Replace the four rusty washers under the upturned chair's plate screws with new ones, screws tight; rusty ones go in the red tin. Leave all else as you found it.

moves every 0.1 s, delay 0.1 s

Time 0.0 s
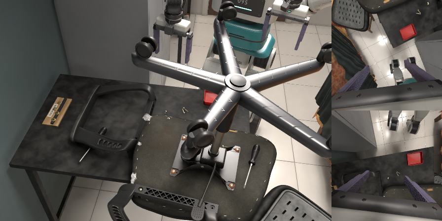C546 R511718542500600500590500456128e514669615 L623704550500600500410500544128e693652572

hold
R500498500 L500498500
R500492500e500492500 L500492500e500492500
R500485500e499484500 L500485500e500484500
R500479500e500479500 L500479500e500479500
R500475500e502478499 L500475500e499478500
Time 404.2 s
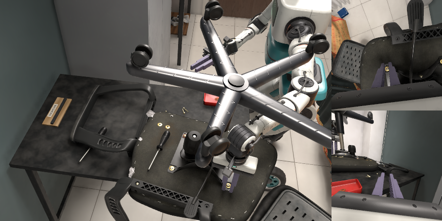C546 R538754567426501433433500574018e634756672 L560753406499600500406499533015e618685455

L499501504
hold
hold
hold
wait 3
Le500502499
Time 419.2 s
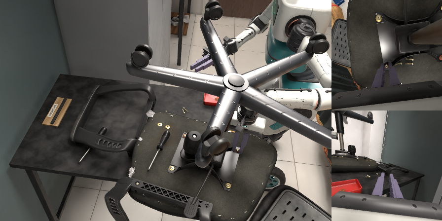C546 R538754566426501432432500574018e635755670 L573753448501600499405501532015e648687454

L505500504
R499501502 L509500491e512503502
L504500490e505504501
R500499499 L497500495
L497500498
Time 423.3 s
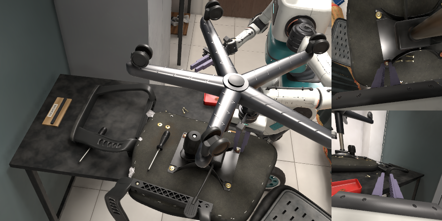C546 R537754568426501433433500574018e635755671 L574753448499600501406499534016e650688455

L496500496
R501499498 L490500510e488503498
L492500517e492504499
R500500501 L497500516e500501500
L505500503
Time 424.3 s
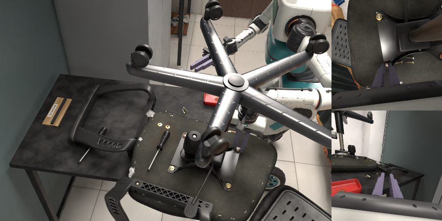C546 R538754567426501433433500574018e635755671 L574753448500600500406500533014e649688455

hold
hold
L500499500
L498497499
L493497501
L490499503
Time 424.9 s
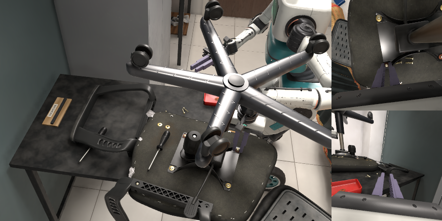C546 R538754567426501432432500574018e635755671 L573752448501600500406501533015e648688454

L492500509
L496500512
L504499504
R500500501 L510499490
L508500482
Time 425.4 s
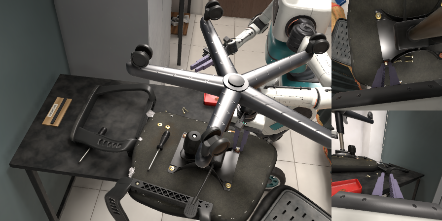C546 R538754567426501433433500574018e635755671 L575752448500600500406500534015e650688455

L503501483
R500500499 L496501495e493504499
R500500498 L490501509
R500500499 L492501517
R500500501 L497500518
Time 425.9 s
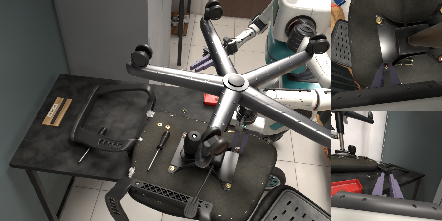C546 R538754566426501432432500574018e635756670 L573752448501600500405501532015e647688454

L505500505
R499501502 L510500490
L508500482500500501500
R500499499 L503500483
L495501495
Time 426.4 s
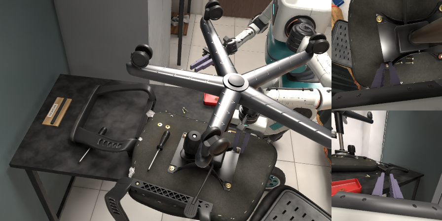C546 R537754567426501433433500574018e635755671 L574752446499600500406499534015e649688455

R501500498 L490501510
L493501518
R500500501 L498499517
L505499505
R499501502 L510499490e512504502
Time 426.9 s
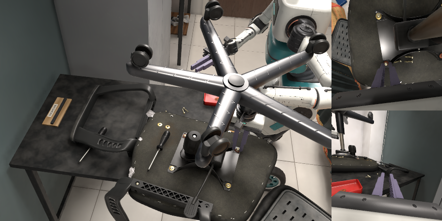C546 R538754567426501432432500574018e635756671 L574752449501600499406501533014e649687455

Re501502500 L508499482e508504501
R500499499 L503500483
R501498498 L496500495
L491501510
L493501518
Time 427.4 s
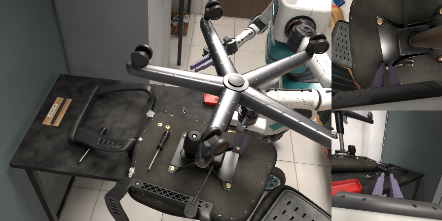C546 R538754567426501432432500574018e635756671 L573752446500600499405501533015e647688454

L497500517
L505499504
R499501501 L510499490
R500500501 L508500483
L503501483
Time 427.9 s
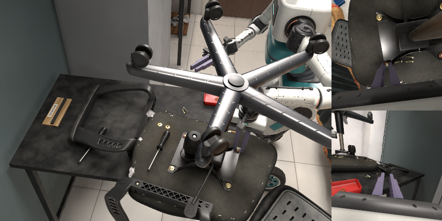C546 R537754567426501433433500574018e635756671 L574752447499600500406499534015e650688455

L495501495e492504499
R501499498 L490501509e487502498
R500500498 L492501517
R499501500 L497500517
L505499505
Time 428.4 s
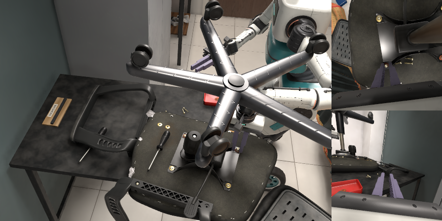C546 R538754566426501432432500574018e635756670 L574752449502600499405502532015e647688454

R499500502 L510499490
R500500501 L508500482
L503501483
L495501496
R501499498 L490501510
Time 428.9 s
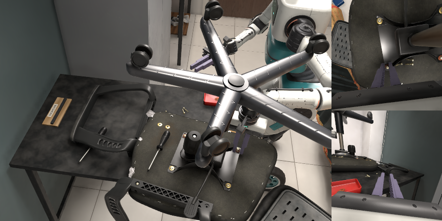C546 R538754567426501433433500574018e635756671 L573752446499600500406499533014e648688455

L493501517
R500500501 L497500518e499503500
R499501502 L499500507
L500500496
L499500493
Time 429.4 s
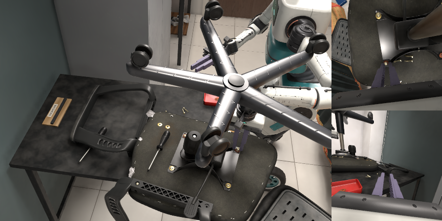C546 R538754567426501433433500574018e635756671 L574752449501600499406501533014e648688454

L500500496
hold
hold
L500498500
L499496500
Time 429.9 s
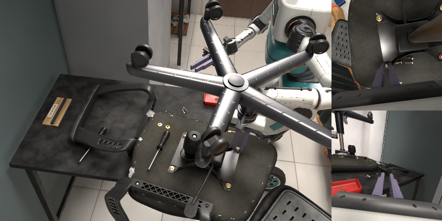C546 R538754567426501433433500574018e635756671 L574752448500600500406500533014e649688455

L494497501
L490499503
L492499508
L496500512
L505500504
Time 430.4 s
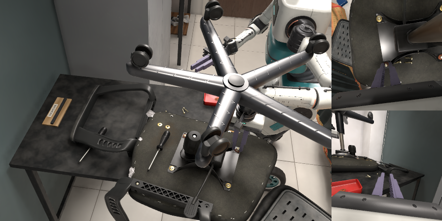C546 R538754567426501432432500574018e635756671 L574751449502600499405502532015e647688454

L511499490
L508500482501500501500
L503501482e498504500
R501499499 L496501495
R501500498 L491502510
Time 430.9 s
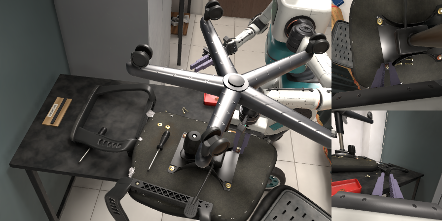C546 R538754567426501433433500574018e635756671 L573751445499600501406499533014e648689455

R500500499 L493501518
R499500501 L498500516
L505500502
R500501501 L510500489
L508501482
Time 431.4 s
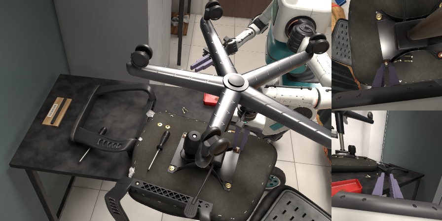C546 R538754567426501433433500574018e635756671 L575751449500600500406500533014e649688455

L503501484
L496501497
R500499499 L491501511
R500500499 L493501518
L498500516
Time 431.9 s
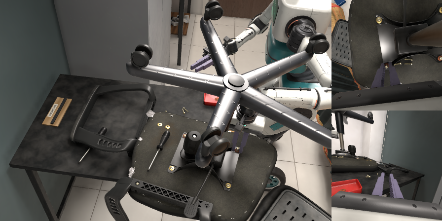C546 R538754567426500432432500574018e635756671 L573752448501600500405501532015e647687454

L505500502e510505502
R499500501 L510500488
L508501482
L503501484
L496501497
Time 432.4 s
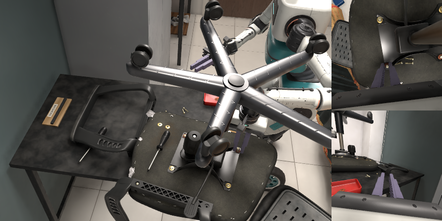C546 R537754567426501433433500574018e635756671 L574752445498600501406498533015e649688455

R501499499 L491501511
L493501518
L498500516
L505500503
R499501501 L510500490
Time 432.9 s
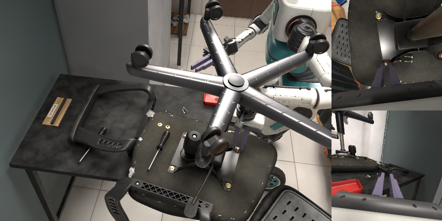C546 R538754567426501432432500574018e635756670 L574752449501600499405501533014e649688455

L505501491
R500500500 L499501498
L498501501
hold
hold
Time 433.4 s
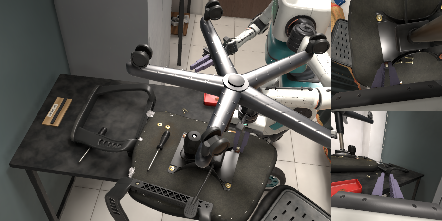C546 R538754567426501433433500574018e635756670 L574752448500600500406500533014e649688455

L499498499
L498496499
L493497501e493503499
L490499504
L492500509
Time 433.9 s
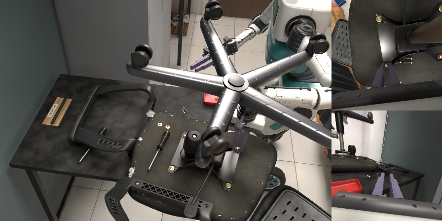C546 R538754567426500432432500574018e635756670 L573751448501600500405501533015e648688454

L496500512
L505500503
L510500489
L509500482
L503501484
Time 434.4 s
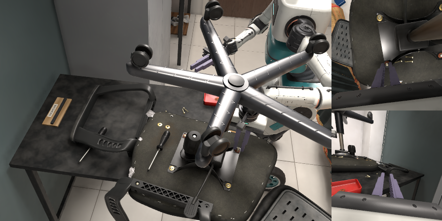C546 R537754567426501433433500574018e635756671 L574751447499600500406499533015e650688455

L495501497
R501499499 L490501511
L492501517
R500500501 L498501516e500502500
R499501501 L505501503e511506502
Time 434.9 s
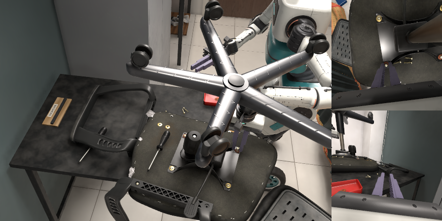C546 R538754567426500432432500574018e635756671 L574751449502600499405502532015e647688454

R499501501 L510500489
L508501482
L503501484
L496501498
R501500498 L491501512
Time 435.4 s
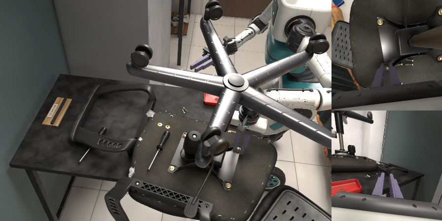C546 R538754567426501433433500574018e635756671 L573751445499600500406499533014e648688455

L492501518
R499500500 L497501516
R499500501 L505500503
R499501502 L510500489
R500500501 L508501482
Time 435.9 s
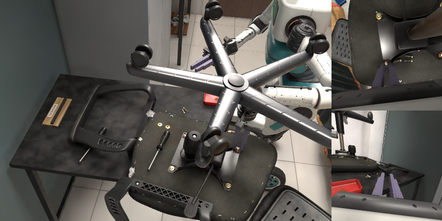C546 R538754567426501433433500574018e635756671 L575752448500600500406500533015e650688455

L503501484
L496501497
R501500498 L491501511e486501498
L492501518e493503499
R499500500 L497500516
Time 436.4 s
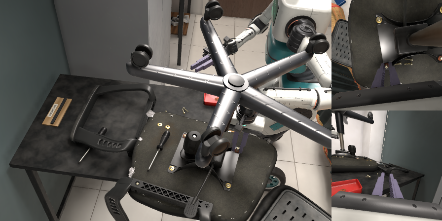C546 R538754566426501432432500574018e635756671 L573752448501600499405502532015e647688454

L505500503
R499501502 L510500490
L505501491
R501500499 L498501498
L498501501
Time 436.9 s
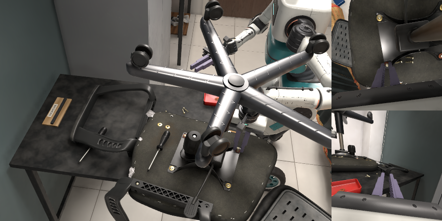C546 R538754567426501433433500574018e635756671 L574752448500600500406500533014e649688455

hold
hold
hold
L499498499
L498497499
L493498501
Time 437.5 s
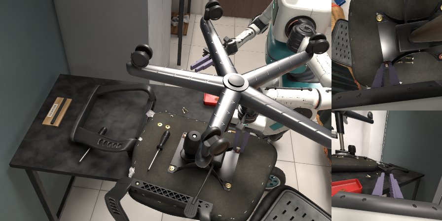C546 R538754567426501433433500574018e635756671 L574752448500600500406500533014e649688455

L489499503
L492500509
L497500513
L505500503
R499500501 L509500488e516505503
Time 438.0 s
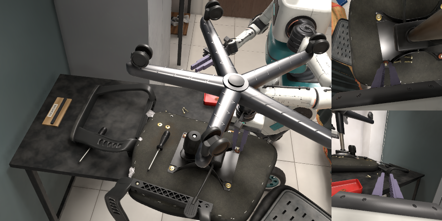C546 R538754567426501432432500574018e635756671 L574751450502600499405502532015e648688454

L508500481
L503501484
L495502498
R501499498 L490502511
L492500518
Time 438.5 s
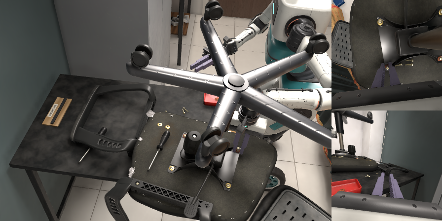C546 R538754567426501433433500574018e635756670 L573752446500600500406500533014e647688454

R499501501 L497500517
L505500503
L510500489
L508500482
L503501483
